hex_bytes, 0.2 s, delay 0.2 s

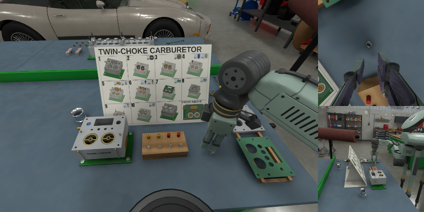R 159 385 231, -1 100 -1, -36 -1 -93, 25. Base. Head 13 45. Camera 1318, 0 70 71, 100 0 0

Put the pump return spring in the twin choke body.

8387F3833800800800CA6800800800800800
